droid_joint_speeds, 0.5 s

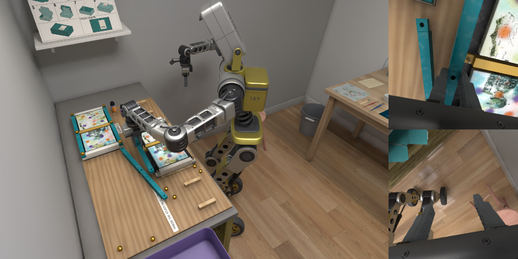R joints 74 79 -71 128 -90 94 39, 329 -309 133, 0 0 -100, 17 -99 0, 66. L joints 79 49 -80 90 -97 92 -15, 489 263 98, 0 0 -100, -82 -57 0, 20. Torso joints 402. Base. Camera 100 1150 944, 9 -77 -63, -99 -11 -1

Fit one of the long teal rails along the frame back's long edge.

[0.00, 0.00, 0.00, 0.00, 0.00, 0.00, 0.00, 0.40, -0.08, -0.06, -0.03, 0.12, -0.06, -0.06, 0.20, 1.00, 0.000, 0.000, 0.000, 0.000]
